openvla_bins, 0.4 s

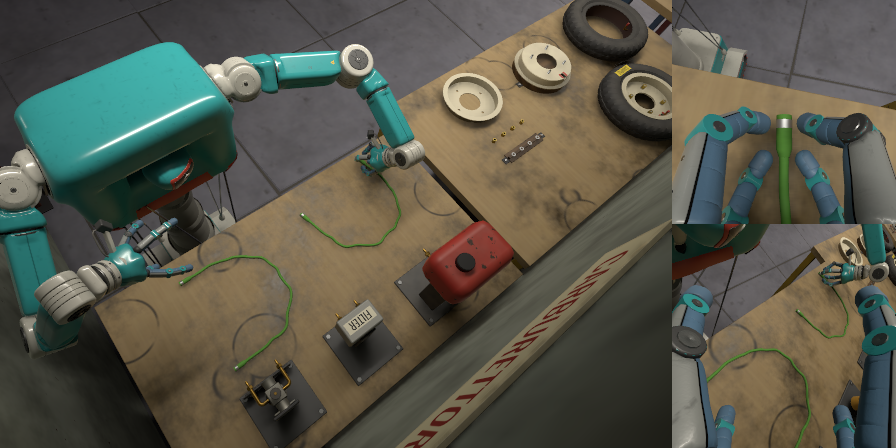R -366 47 887, 43 -36 83, 77 63 -12, 126, tips 0 -73 123, 72 0 123, 0 72 123, -72 0 123. L 93 -208 1369, -53 -5 84, 8 -100 -2, 31, tips 0 23 123, 23 0 123, 0 -22 123, -22 0 123. Base. Camera 1164, 9 -42 -90

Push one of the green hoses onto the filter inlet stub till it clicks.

128 128 128 128 128 128 255 128 128 128 128 128 128 128 128 128 128 128 128 128 129 130 128 128 128 35 128 121 128 121 128 128 128 136 128 136 128 128 128 128 128
